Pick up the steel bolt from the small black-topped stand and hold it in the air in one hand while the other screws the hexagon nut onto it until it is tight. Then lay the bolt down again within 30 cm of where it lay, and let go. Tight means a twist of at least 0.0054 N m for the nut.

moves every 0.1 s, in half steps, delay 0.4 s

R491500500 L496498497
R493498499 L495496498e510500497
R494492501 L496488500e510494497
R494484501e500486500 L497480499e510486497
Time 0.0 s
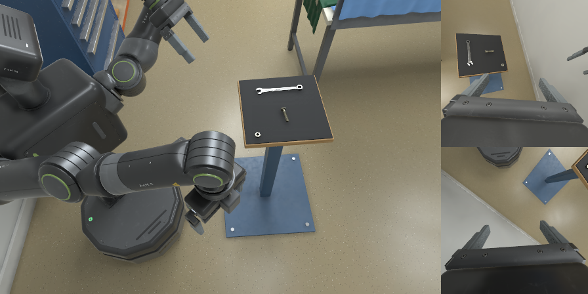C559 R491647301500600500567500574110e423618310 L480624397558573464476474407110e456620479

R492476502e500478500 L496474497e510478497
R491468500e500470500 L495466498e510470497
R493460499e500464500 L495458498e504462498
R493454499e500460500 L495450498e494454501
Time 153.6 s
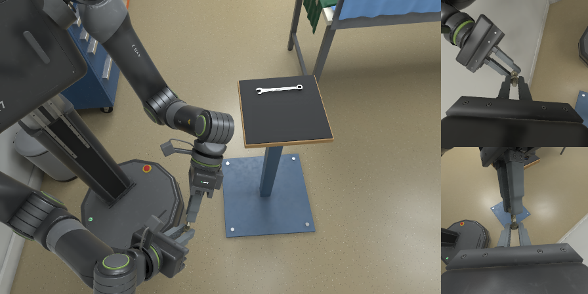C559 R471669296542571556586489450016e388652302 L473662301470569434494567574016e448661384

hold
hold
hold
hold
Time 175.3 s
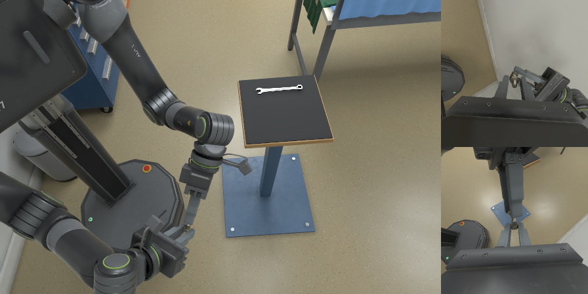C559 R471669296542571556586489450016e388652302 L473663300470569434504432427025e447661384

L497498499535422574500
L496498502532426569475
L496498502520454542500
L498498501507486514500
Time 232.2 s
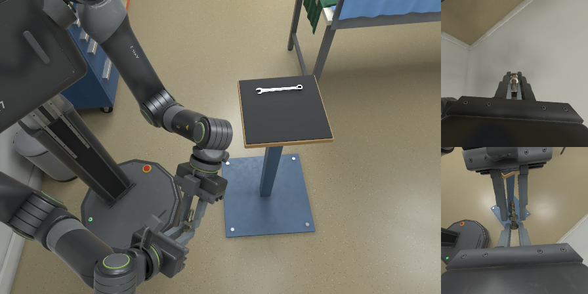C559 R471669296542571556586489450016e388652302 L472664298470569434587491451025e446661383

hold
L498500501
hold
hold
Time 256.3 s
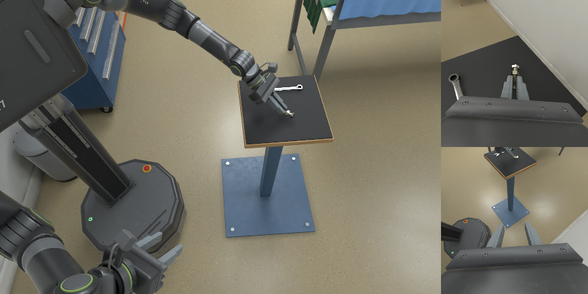C559 R464656286542571556586489449045e385650290 L544701405565564459447500415008e450642466

hold
hold
hold
hold
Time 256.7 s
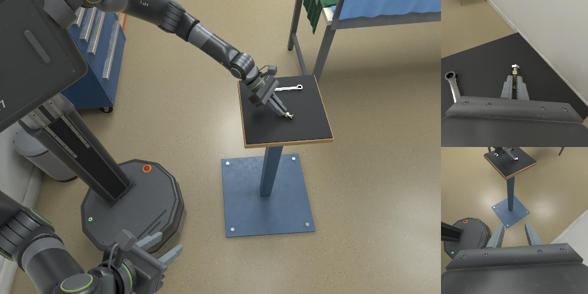C559 R464656286542571556586489449045e385650290 L544703405565564459447500415008e449644464

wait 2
L496494502
L496488502500500500534
L492476502
L488462504
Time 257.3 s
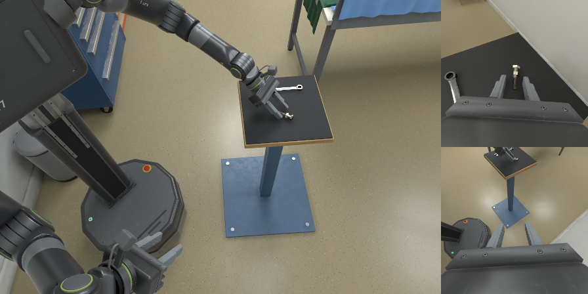C559 R464656286542571556586489449045e385650290 L544703405565564459447500415036e449644464

L481442510
L474424516
L471418518
L471422518
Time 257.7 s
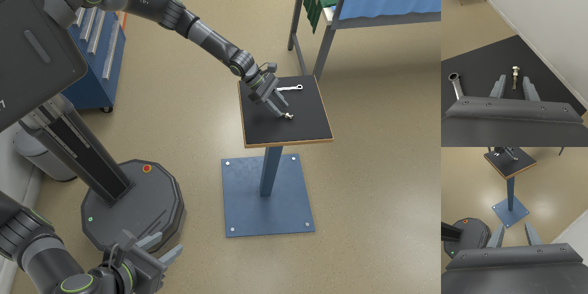C559 R464657286542571556586489449045e385650290 L543700405565564459447500415045e449642466

L475436513
L481452510
L487474505
hold
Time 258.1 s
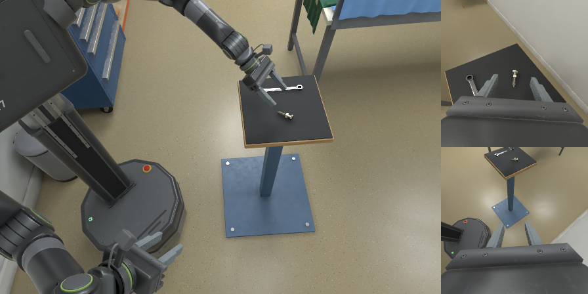C559 R464656286542571556586489450045e385650290 L538684409565564459447500415070e451628477

hold
hold
hold
hold
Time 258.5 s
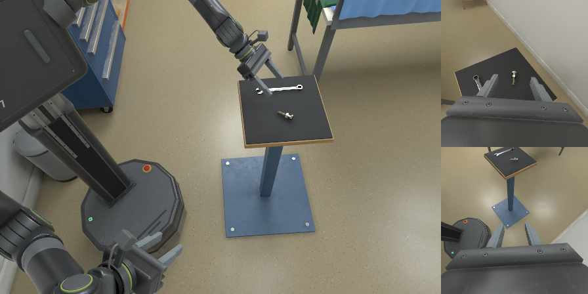C559 R464657286542571556586489449045e385650290 L535676411565564459447500415070e453614484

L496496502
hold
hold
hold
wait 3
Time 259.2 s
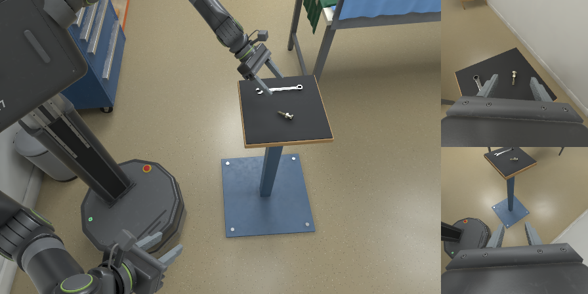C559 R464656286542571556586489449045e385650290 L535676411565564459447500415070e453614484

hold
hold
hold
hold
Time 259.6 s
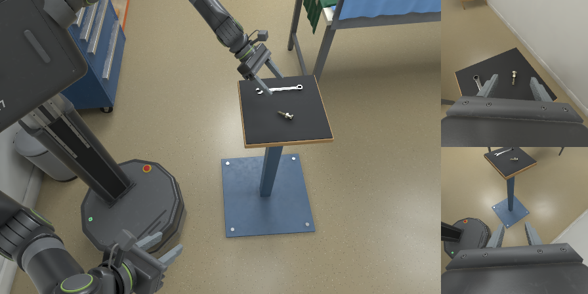C559 R464656286542571556586489449045e385650290 L535676411565564459447500415070e453614484

hold
hold
hold
hold
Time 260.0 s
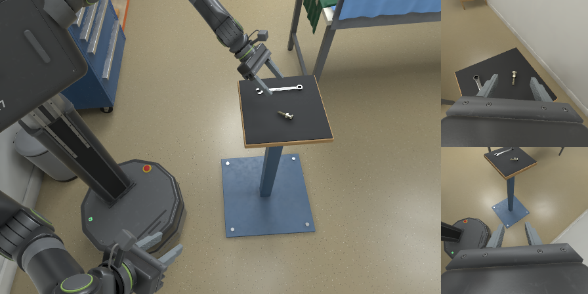C559 R464656286542571556586489449045e385650290 L535676411565564459447500415070e453614484

done
